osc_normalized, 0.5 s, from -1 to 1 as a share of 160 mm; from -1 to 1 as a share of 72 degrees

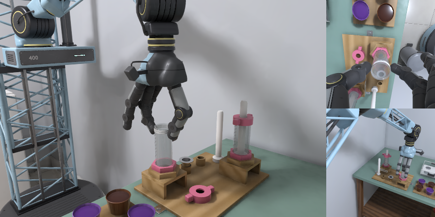R 914 -30 966, 0 0 -100, -100 -3 0, 39, tips 0 -32 175, 30 94 176, 0 31 177, -30 94 176. Camera 1332 -429 1164, -70 67 -25, 70 72 -1

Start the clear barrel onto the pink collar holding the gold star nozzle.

[-0.002, -0.001, -0.001, -0.001, 0.002, 0.516, 0.28, 0.000, -0.055, 0.001, 0.000, 0.121, -0.068, 0.000, 0.052, 0.002, 0.000, 0.121, -0.068]
